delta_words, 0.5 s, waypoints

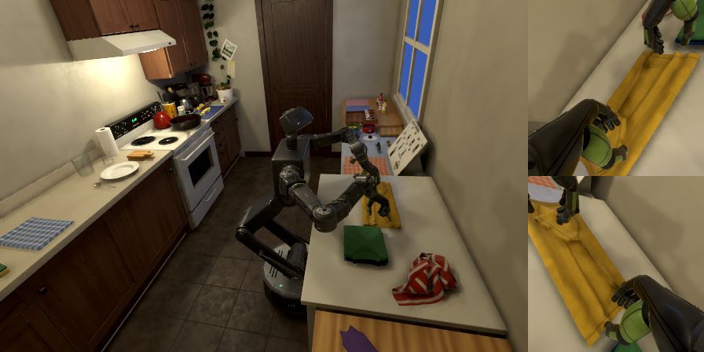R 456 904 1122, -11 99 -1, 98 11 18, 36, tips 15 21 124, 21 72 125, 4 72 125, -12 73 122, -27 75 109. L 497 891 1365, -9 99 7, -80 -12 59, 36, tips 15 -22 124, 21 -73 125, 4 -73 125, -13 -73 122, -28 -75 109. Base. Camera 1795, -6 49 87, 99 11 0

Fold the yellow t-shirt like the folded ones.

R left 16 away 3 tipaway 2 ccw 32 tipright 3 open 1t500500500m500500500l500501500 L right 36 up 6 near 107 tipnear 3 cw 31 tipright 1 close 1t500500500i500501500m500501500l500500500
